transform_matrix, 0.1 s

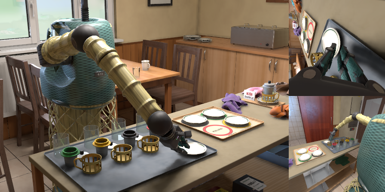R 905 3 55, -24 68 -69, 23 -65 -72, 16. Base. Camera 1912 -858 669, -79 54 -29, 56 83 -1
matrix: 0.942 0.232 -0.244 0.905 0.336 -0.655 0.677 0.003 -0.003 -0.719 -0.695 0.055; gripper: 0.016
base: 0.000 0.000 0.000

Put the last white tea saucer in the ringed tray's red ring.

matrix: 0.942 0.232 -0.245 0.900 0.337 -0.654 0.677 0.013 -0.003 -0.720 -0.694 0.039
